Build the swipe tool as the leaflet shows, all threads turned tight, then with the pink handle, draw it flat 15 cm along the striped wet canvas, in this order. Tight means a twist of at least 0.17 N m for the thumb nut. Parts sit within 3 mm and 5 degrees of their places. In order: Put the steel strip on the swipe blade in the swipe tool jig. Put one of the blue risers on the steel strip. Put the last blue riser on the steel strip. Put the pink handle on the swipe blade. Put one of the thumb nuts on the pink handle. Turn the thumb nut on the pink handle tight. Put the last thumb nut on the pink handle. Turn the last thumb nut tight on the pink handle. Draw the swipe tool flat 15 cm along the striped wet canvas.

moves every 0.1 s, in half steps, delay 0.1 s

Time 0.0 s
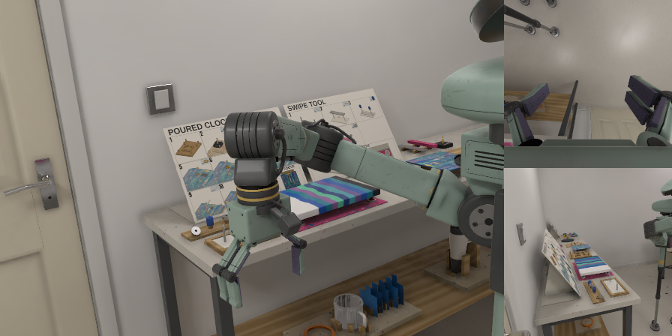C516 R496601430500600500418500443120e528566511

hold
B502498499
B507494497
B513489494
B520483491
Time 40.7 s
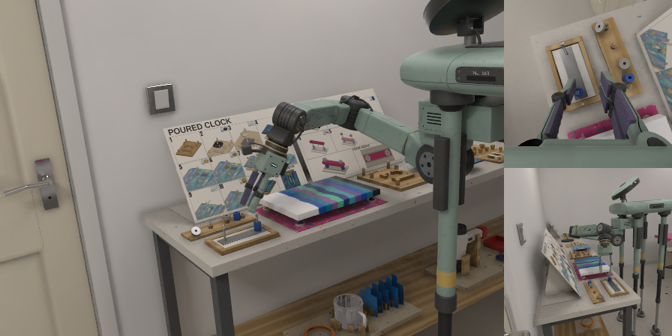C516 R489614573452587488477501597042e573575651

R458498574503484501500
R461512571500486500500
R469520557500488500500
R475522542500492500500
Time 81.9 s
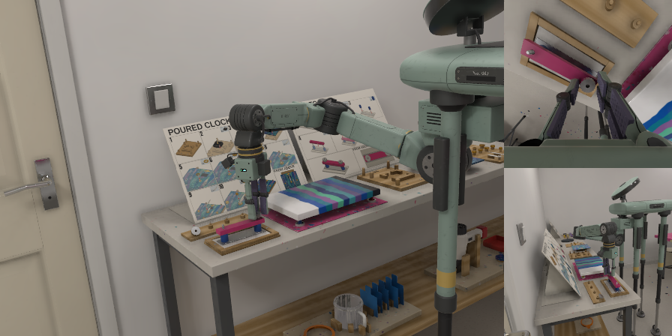C516 R492618567501600500540500592032e552574632

R500500500498392501500e501502502
R500500500500390500500
R498500501500390500500
R500502500500390500500e499498498
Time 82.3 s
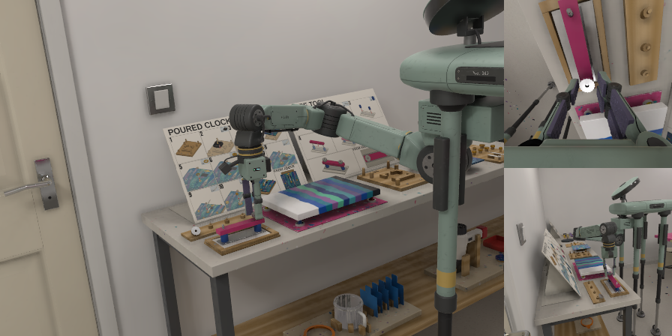C516 R492618567500600500461500592032e552576633

R500500500500390500500e504486499
R500498500501390502500
R500500500498388501500e498508501
R500502500500390500500e503494501
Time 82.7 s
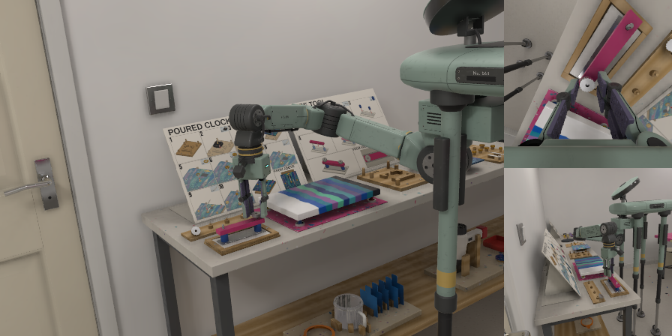C516 R492618567500600500406500535032e552576632

R500498500500392500500
R500498500500390500500
R500502500500390500500e503498501
R500500500500388500500e504488499
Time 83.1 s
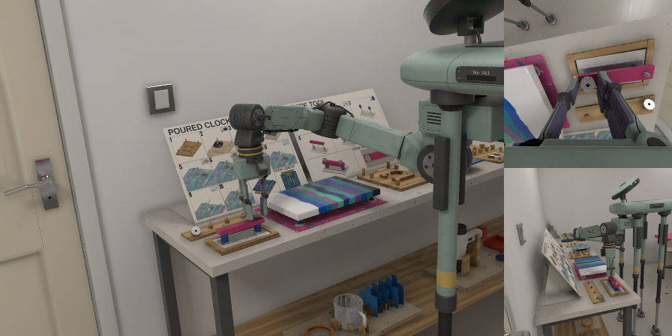C516 R492618567500600500411500455032e551577633

R500498500500390500500
R500500500498390501500e501502502
R500502500500390500500e502492499
R500498500501388502500
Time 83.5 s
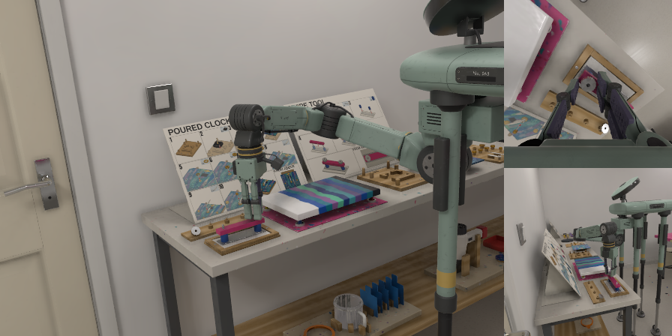C516 R492618567500600499472499404032e552576633

R500500500500392500500
R500502500500398500500
R500500500500436500500
hold
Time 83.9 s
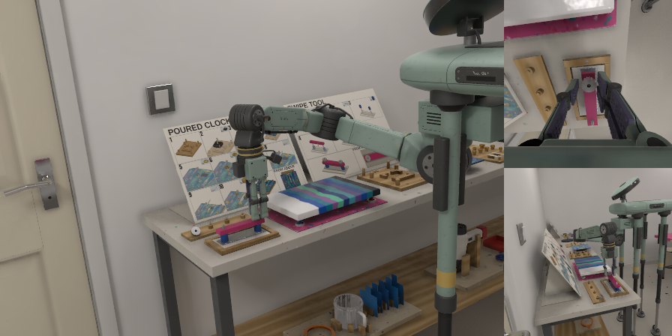C516 R492618567500600500549499413032e551578633

hold
R500500500500500500490
hold
hold
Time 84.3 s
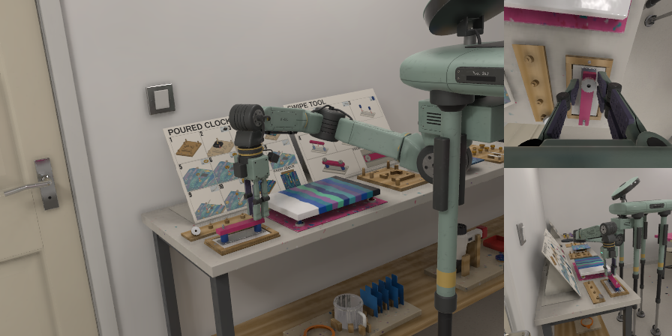C516 R492618567500600500559500419031e551579633

hold
R500500500500502500496
hold
hold
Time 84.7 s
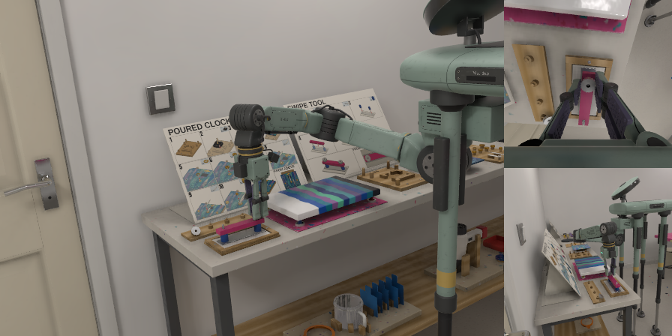C516 R492618567500600500558500419024e551579633

R500500500500544500500
R500500500500590500500
R500500500500608500500
R500500500500610500500
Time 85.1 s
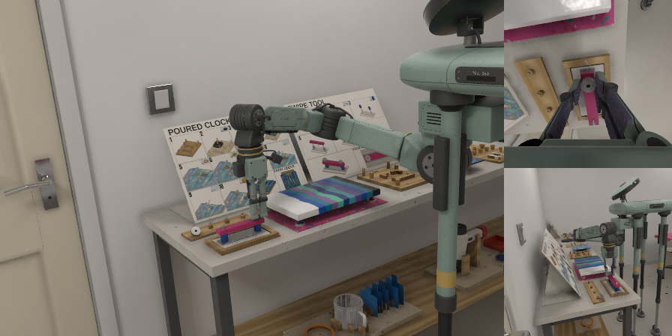C516 R492618567500600500529500404023e551577633

R500500500500610500500
R500500500500608500500
R500500500500608500500
R498500501500608500500
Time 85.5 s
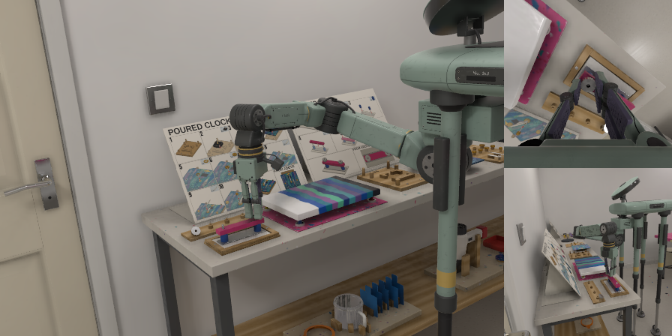C516 R492618567500600500450500413023e553572632

R498500501500610500500
R500500500499612498500
R500500500499608498500e501494497
R500500500500610500500
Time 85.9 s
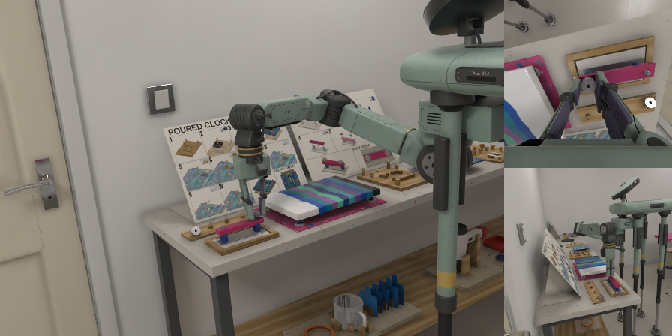C516 R492618567500600500403500477023e555566632

R500500500500610500500e501502502
R500500500499610498500e498504501
R500500500499608498500
R502500499502610499500e497502499
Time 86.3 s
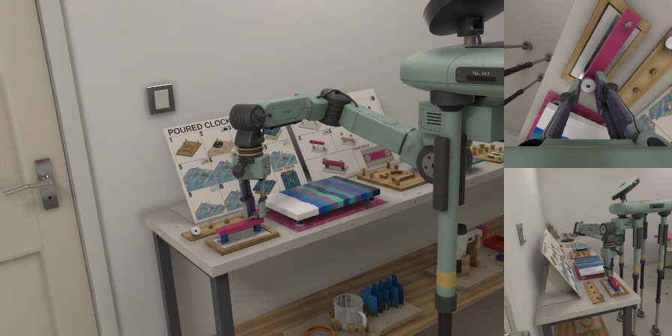C516 R492618567500600499416500555023e555566632

R502502499502612499500
R500502500500610500500e496508500
R498500501500608500500e498508501
R500500500500612500500
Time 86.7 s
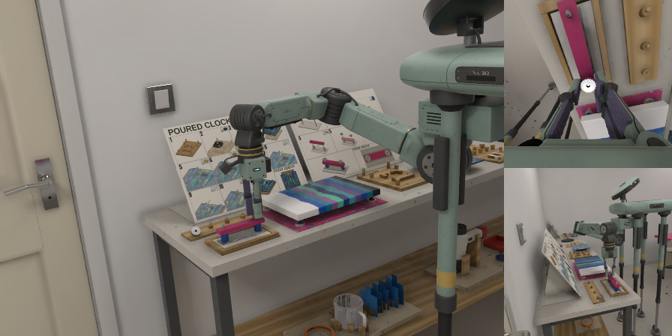C516 R492618567500600500483500598023e555566632

R500500500500610500500e500500500
R500500500500610500500e499504503
R500502500500610500500e500498500
R500502500500610500500e497502499
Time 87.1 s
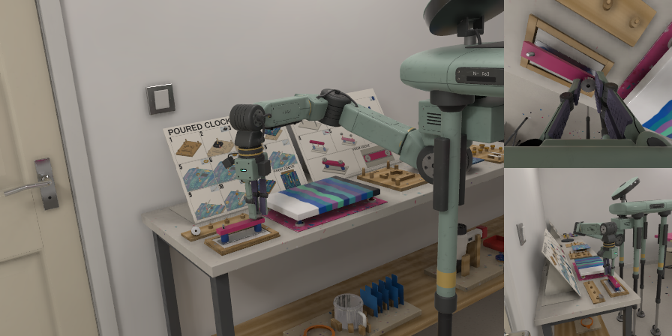C516 R492618567500600500560500580023e555566632

R500502500499612498500
R499502498499612498500e500500500
R499502498500612500500e498504501
R500502500500602500500
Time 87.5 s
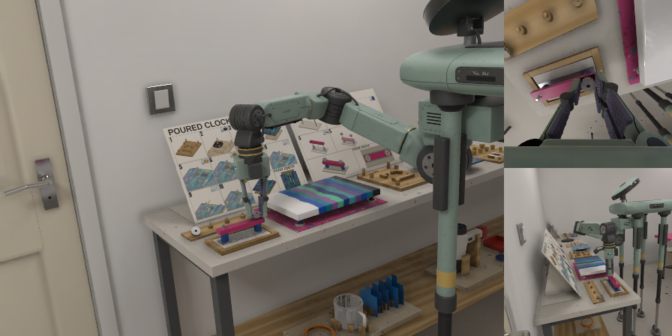C516 R492618567500600500599500511023e555565631

R500500500500564500500
hold
hold
hold
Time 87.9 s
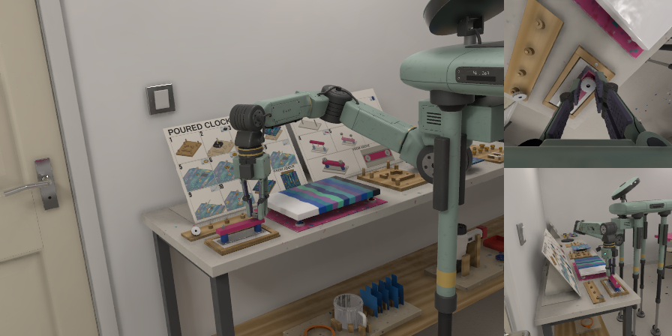C516 R492618567500600500593500462023e556564631

R500500500500500500510
R500500500500500500508
hold
hold
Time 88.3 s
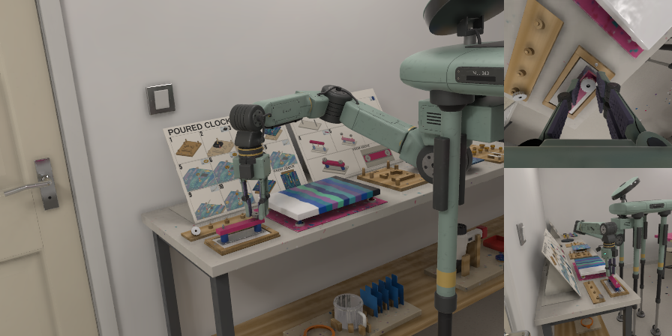C516 R492618567500600500593500462032e556564631

R500500500500476500500
R500500500500432500500
R498502501500400500500
R498502501500390500500e487536505
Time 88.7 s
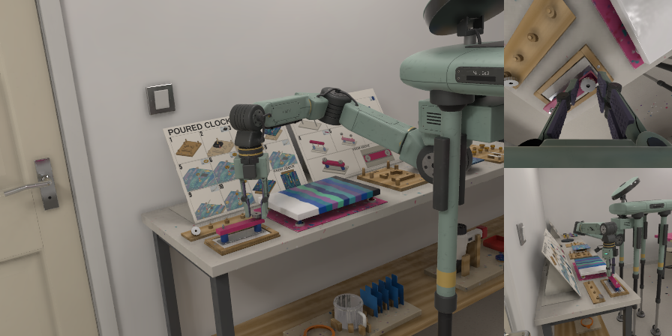C516 R492618567500600500600500494032e555565632

R500500500500390500500
R502500499500392500500
R500500500500390500500
R500500500500388500500
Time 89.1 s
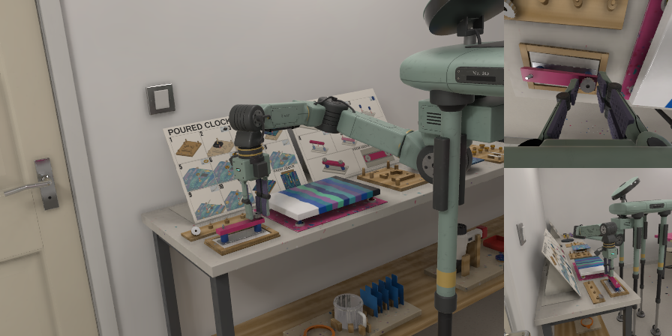C516 R492619567500600500573500568032e553572632

R500502500501390502500
R500500500499390503500e498506501
R500500500500392500500e499498498
R500500500500392500500
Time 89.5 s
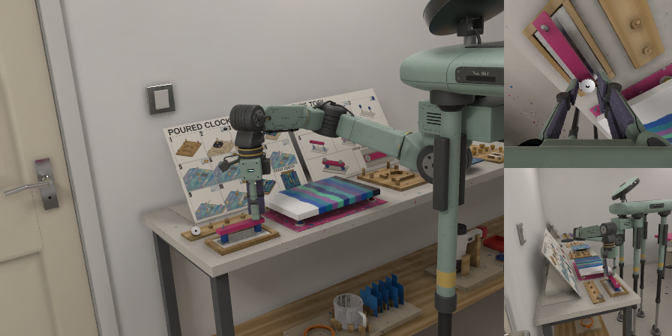C516 R492619567500600500499500600032e552575633

R500500500500390500500e498506501
R500500500500390500500e502492499
R500500500500390500500
R500500500500390500500
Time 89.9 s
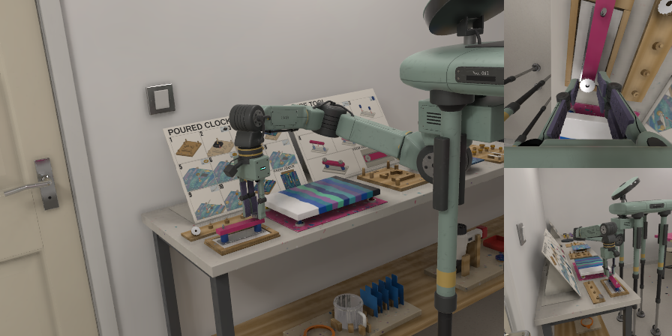C516 R492619567500600500427500568032e552575633

R500500500500388500500e502494499
R500500500500392500500
R500498500500392500500
R500502500498392501500e503496501
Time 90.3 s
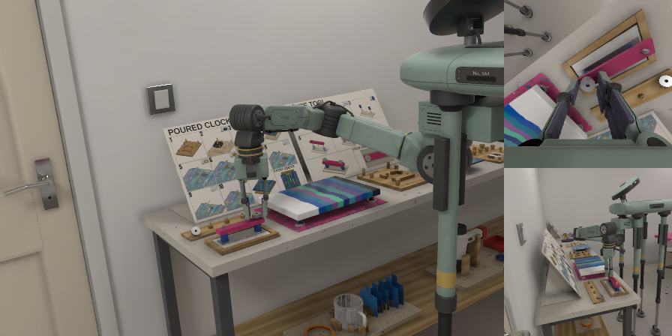C516 R492618567500600500400500493032e552575632

R500502500498390501500e505490502
R501498502501390502500
R500500500500390500500e497504499
R500502500500392500500e501490497
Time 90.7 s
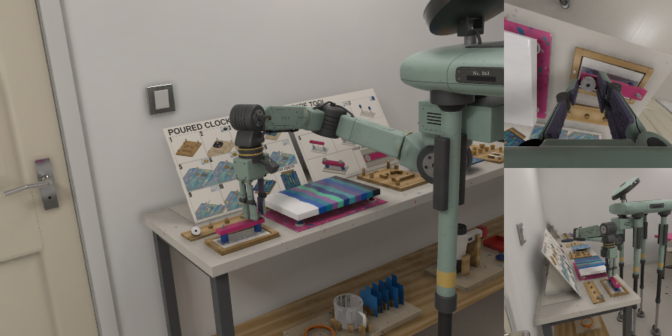C516 R492619567500600499437500422032e552576633

R500500500500390500500
R500498500501390502500
R500500500500388500500
R500500500500390500500
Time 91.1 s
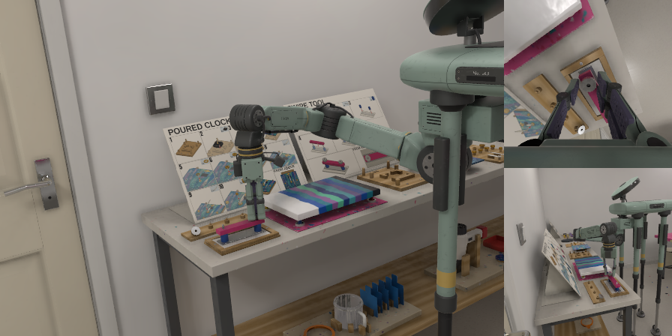C516 R492619567500600500514500401032e551577633

R500500500500414500500
R500500500500456500500
hold
hold
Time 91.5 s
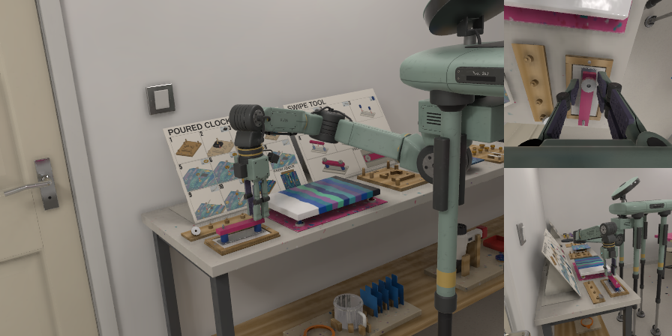C516 R492619567500600500559499420032e550580633

R500500500500502500490
hold
hold
hold
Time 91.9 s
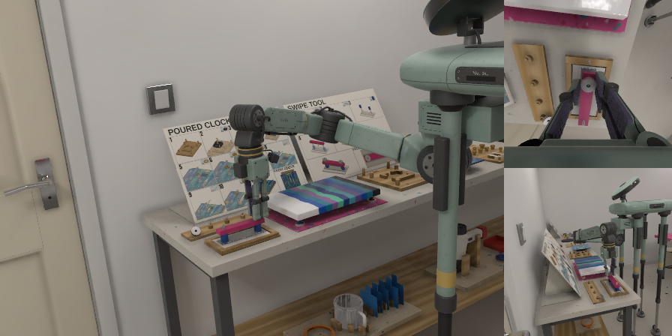C516 R492618567500600500559499419024e550580633

R500500500500500500496
hold
hold
R500500500500544500500
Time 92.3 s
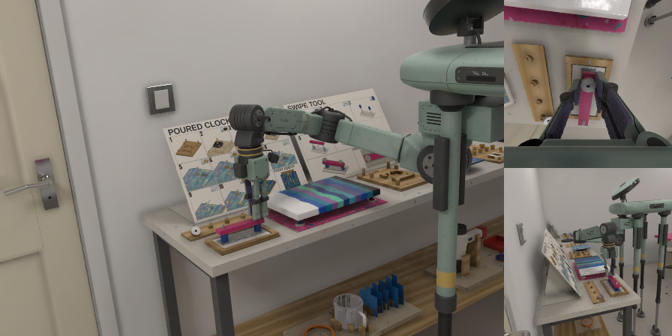C516 R492619567500600500559499419023e550580633

R500500500500590500500
R500500500500608500500
R500500500500610500500
R500500500500610500500
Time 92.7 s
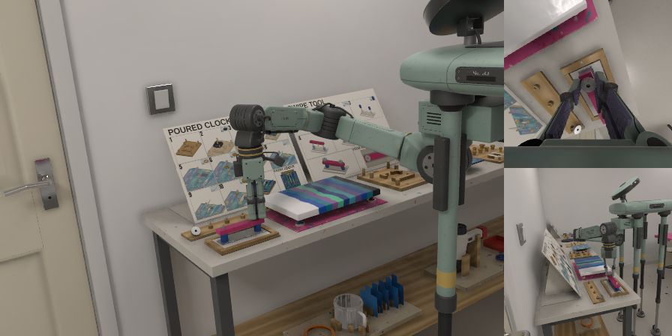C516 R492619567500600499500499400023e551577633

R500500500500610500500
R498502501500612500500
R498502501500608500500
R498502501499610498500
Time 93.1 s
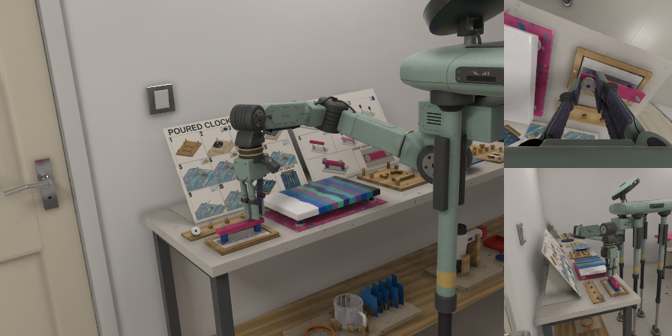C516 R492619567500600499427499432023e553572633

R500502500499610498500
R500502500502610499500
R500502500502610499500e501492497
R500502500499610498500
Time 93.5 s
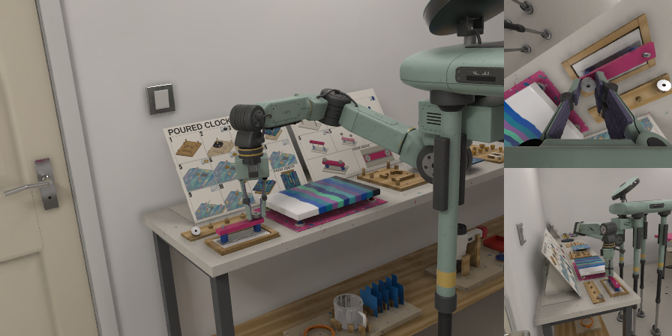C516 R492619567500600500400500507023e555566632

R500502500499608498500e501494497
R500502500500612500500e498506501
R500502500500610500500
R500502500499610498500e500500500
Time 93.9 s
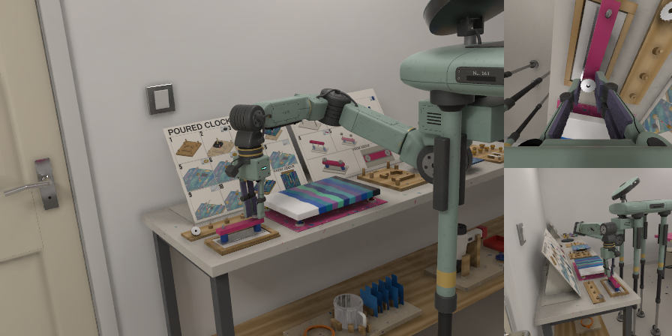C516 R492619567500600500437500577023e555566632

R500502500499610498500e498506501
R500502500500610500500e500502500
R500502500500610500500e498506501
R502502499500610500500
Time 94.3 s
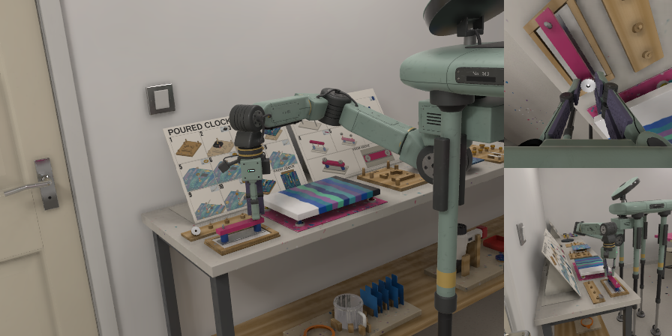C516 R492619567500600500513500599023e555566631

R502502499499610498500e498502501
R502502499499610498500e496506501
R500502500500610500500e497502499
R500502500500612500500e498506501
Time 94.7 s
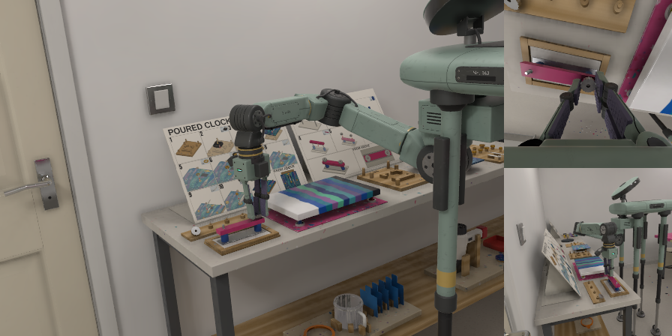C516 R492619567500600499581500559023e555566632

R500502500500610500500
R499502498499610498500e504482494
R499502498499602498500
R500502500500564500500
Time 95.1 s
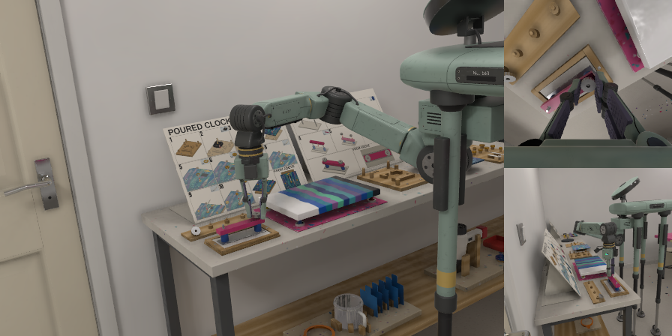C516 R492619567500600499598500480023e556564631

R500502500500524500500
hold
hold
R500502500500498500510
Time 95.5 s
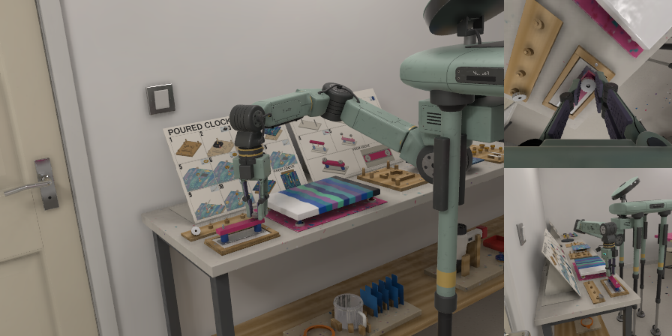C516 R492619567500600499592500462023e557562631

R500502500500498500508
R498500501
hold
R500500500500492500500
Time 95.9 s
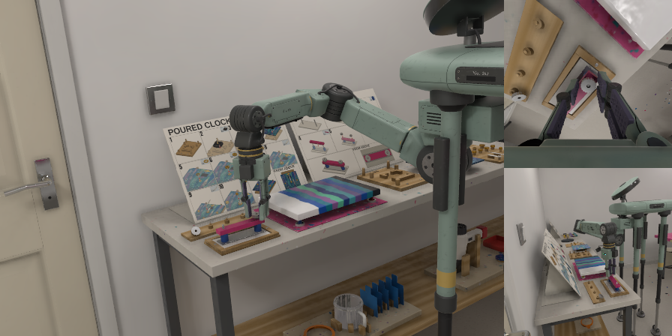C516 R492619567500600499593500462032e557562631

R500500500500454500500
R500500500500414500500
R500500500500396500500
R500500500501392502500e490532506
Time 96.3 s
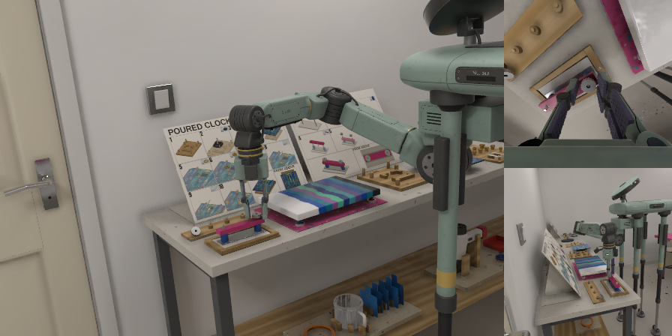C516 R492619567501600499600499504032e556565631

R500500500501390502500
R500500500500390500500
R500498500500390500500
R500500500500392500500
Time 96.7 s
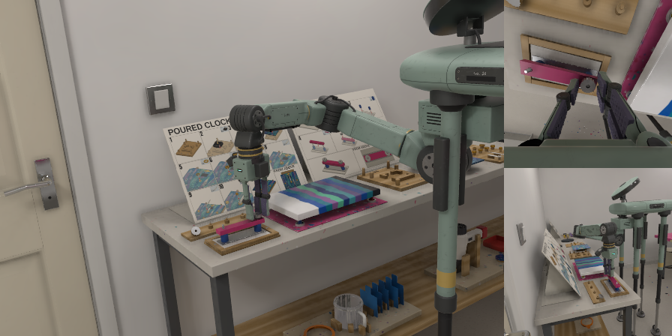C516 R492619567500600500565500576032e553571632

R500500500500390500500
R500502500500388500500
R500500500500392500500e497504499
R500500500501392502500
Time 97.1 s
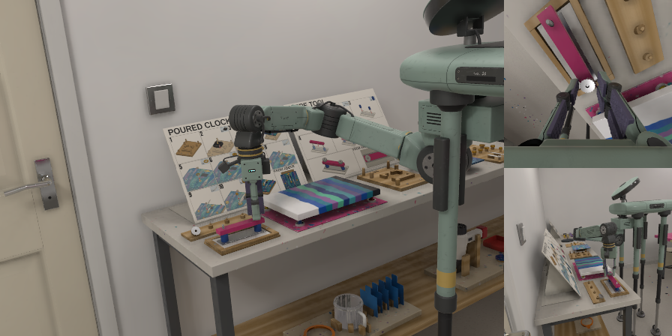C516 R492619567501600499489501599032e552576633

R500498500499390503500
R500500500500390500500e503498501
R500500500500390500500e504486499
R500500500500388500500
